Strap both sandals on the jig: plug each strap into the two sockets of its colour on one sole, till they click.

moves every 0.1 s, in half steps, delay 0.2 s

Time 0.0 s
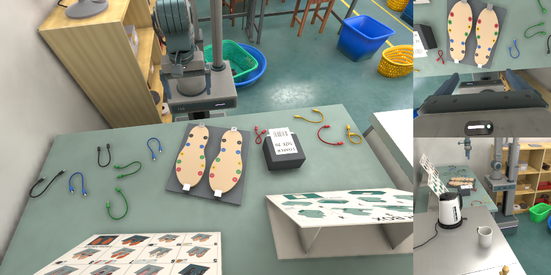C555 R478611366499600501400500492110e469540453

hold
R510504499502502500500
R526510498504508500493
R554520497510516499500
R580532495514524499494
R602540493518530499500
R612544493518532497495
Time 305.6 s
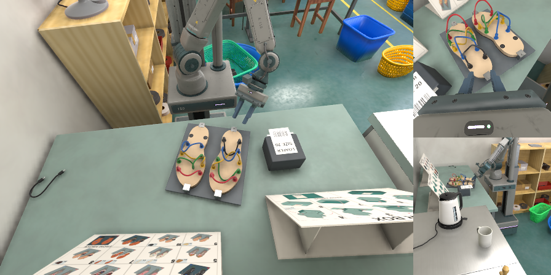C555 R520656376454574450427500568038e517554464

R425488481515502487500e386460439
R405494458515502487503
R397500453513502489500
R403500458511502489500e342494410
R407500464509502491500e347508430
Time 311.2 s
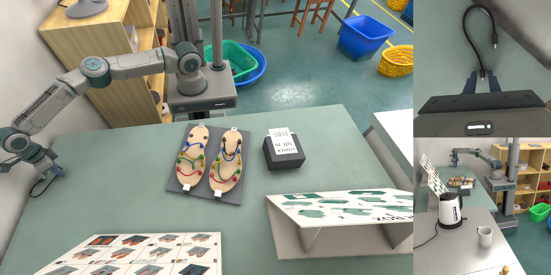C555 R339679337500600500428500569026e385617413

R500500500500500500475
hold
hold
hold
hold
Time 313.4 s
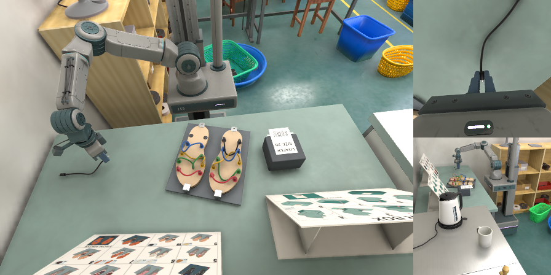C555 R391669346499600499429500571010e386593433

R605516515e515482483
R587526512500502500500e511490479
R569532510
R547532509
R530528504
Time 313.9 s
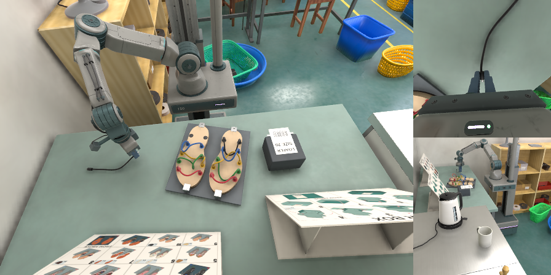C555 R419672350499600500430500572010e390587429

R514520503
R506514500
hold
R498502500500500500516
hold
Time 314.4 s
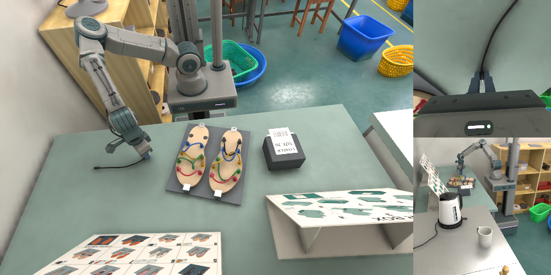C555 R426678351499600500431500572010e391588426

hold
hold
hold
hold
hold
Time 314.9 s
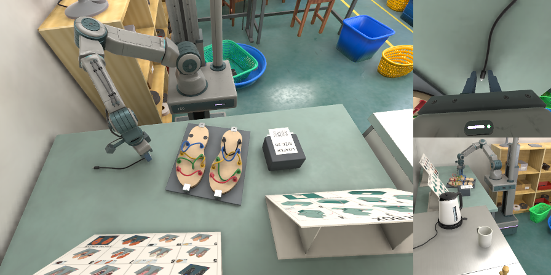C555 R426679351499600500431500572026e391588426

hold
hold
hold
hold
hold
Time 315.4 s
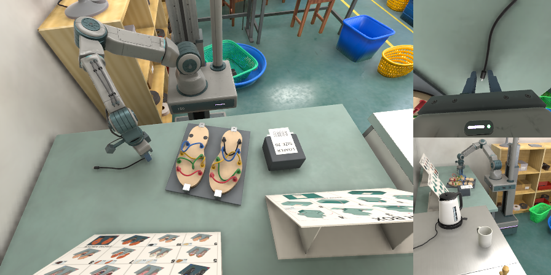C555 R426679351499600500431500572026e391588426

hold
hold
hold
hold
R502490500
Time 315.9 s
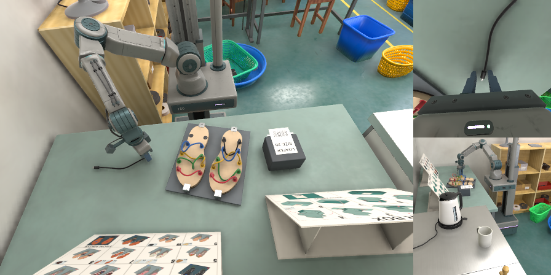C555 R426679351499600500431500572026e391588426

R502478500500500498500
R500466500504500494500
R498462498511500489506
R496470496521500479500
R496480496530500468506
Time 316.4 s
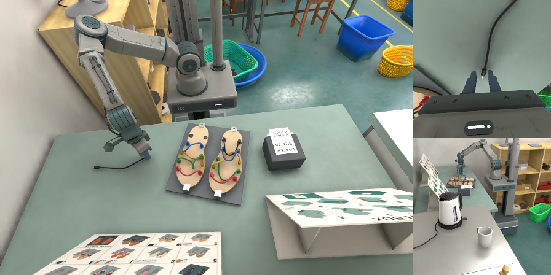C555 R426675351501600500431500572026e391587427

R494492496537498459500
R496498494541498457505e484580443
R498500494541498457500e494574438
R496500496539500459500e508550439
R496500498532500468500e517524449
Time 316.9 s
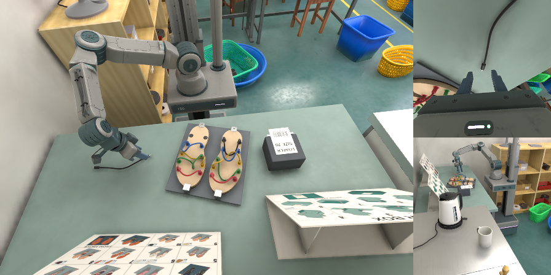C555 R425670350527593526431500572042e388599419

R498500498521500479500e517508461
R500500500511500489500
hold
R500500500
hold
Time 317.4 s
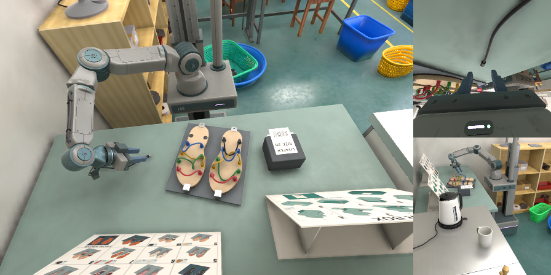C555 R424670349548574546431500572042e391606408

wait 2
Re508482497
Re523458490
R502500500e537442484
Re543442479
Re545444479
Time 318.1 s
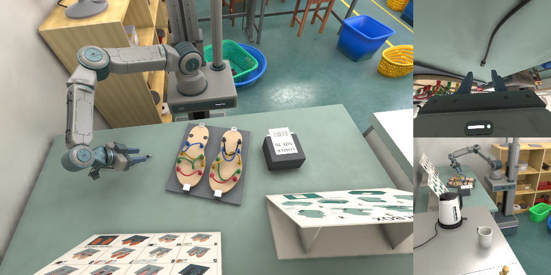C555 R424670349548574546431500572042e393602407

Re547448477
Re548454475
R502500500500498500500e550460475
Re550466475
Re539474479
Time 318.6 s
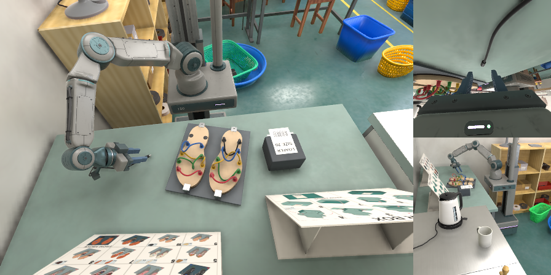C555 R424670349549574546431500572042e404589402

hold
R498500500
hold
hold
hold
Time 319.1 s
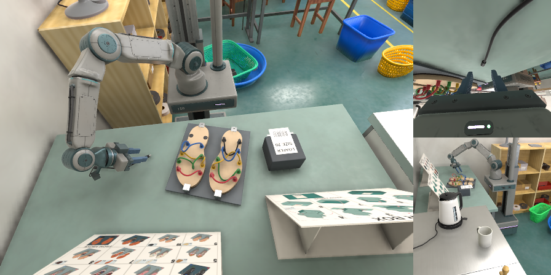C555 R424670349548574547431500572042e411584398

R500502500500504500500
R500506502500510500500
R500508504500514500500e485502515
R502510504500516500500e481504517
R500510504500516498484e479506517
R500510504500516498500e481506517
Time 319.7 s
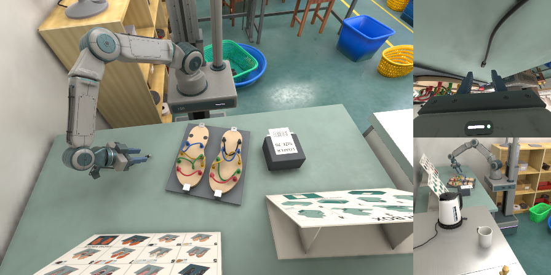C555 R424671350551574544435500576042e410584399

R500510504502516498500e481506519
R502510504502516500500e481506519
R500510504500518500500e479504521
R500510504500518498500e479504521
R500510504500516498500e481506521
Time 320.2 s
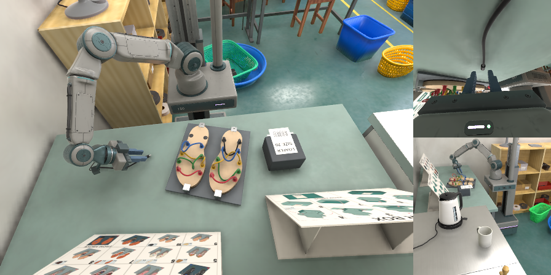C555 R424674351557573537446500584026e405586403

R502510502500512498500e483508517
R502508504500508500500e485510513
R500508502e485510509
R502510502e486514507
R502510502e486514505
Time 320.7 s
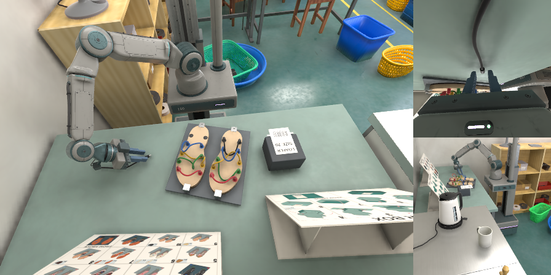C555 R425676352562573530456500590026e400587408

R502510504e486514507
R500508502e486514507
R500508502e486516505
R500508502e490512505
R500500500e504496498
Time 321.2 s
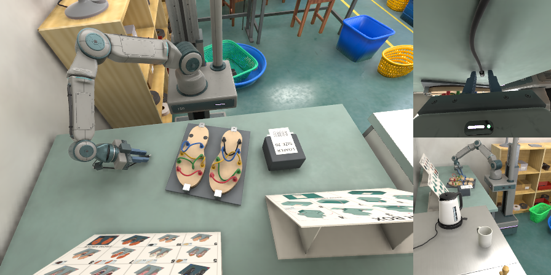C555 R425678352562573530456500590026e397591410

hold
hold
hold
hold
hold
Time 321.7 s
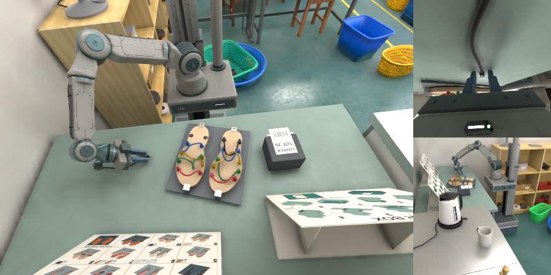C555 R425679352562573530456500590026e397591410

R500500500500500500474
hold
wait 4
R500492500
R500480502e495498510
R498464504498500504500e491492523
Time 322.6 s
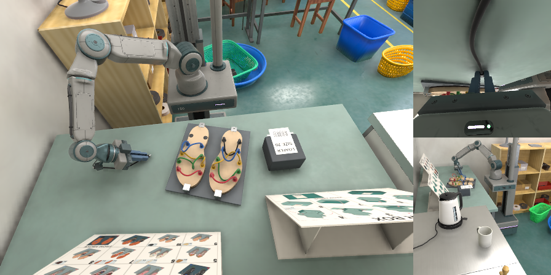C555 R425679352562573530456500590009e397591410

R499454508497500508500e492482535
R497440512493502516500e503458546
R495430520489502523500
R494424526484504533500
R496428532481504541500
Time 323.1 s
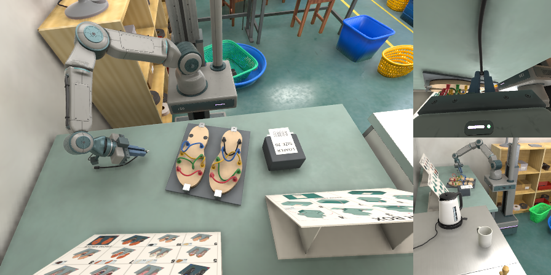C555 R425670353557577528457500590009e396586417

R504438536479506549500
R514452535479506553500
R530470530477506554500
R544484525477506554500
R559500520479506553500
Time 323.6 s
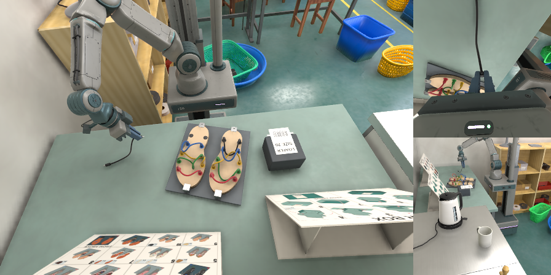C555 R425653361526596511461500592009e415559434

R573510515480506555500
R581518515480504555500
R581520517481506553500
R579522517483506551500
R575522513483506549500
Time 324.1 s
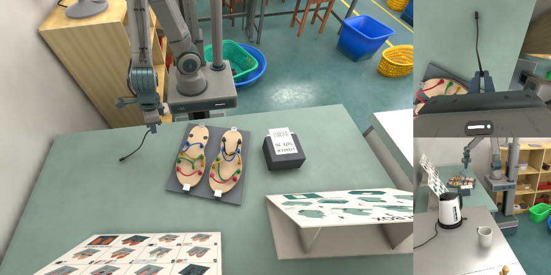C555 R440653366478597493465499594009e454542440

R573520511483506547500e464526408
R571518509483506541500e468538378
R567520508486504533500e490544374
R561520510492502525500
R551518509495502514500e508542413
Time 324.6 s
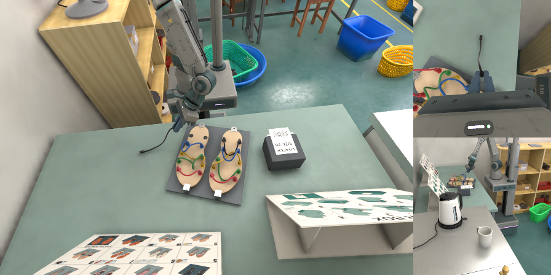C555 R458658370441578481469499595009e455546424

R537514508498502506500e498536434
R524512504e493526458
R516508503
R508504501
hold
